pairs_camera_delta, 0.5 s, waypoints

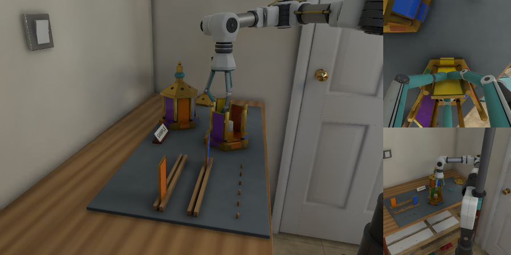R 108 -62 1024, 0 95 33, 98 7 -20, 2, tips 0 -6 198, 5 2 199, -10 6 199. Base. Camera 441, 2 -92 -38

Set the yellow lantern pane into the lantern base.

position x=-1 y=+3 z=+2 rotation rx=+0.4 ry=+1.0 rz=-0.9 grip=-2 thumb thumb_x=+0 thumb_y=+5 thumb_z=-2 index index_x=-7 index_y=-3 index_z=-3 middle middle_x=+9 middle_y=-5 middle_z=-3 | base forward=+0 left=+0 turn_left=+0.0
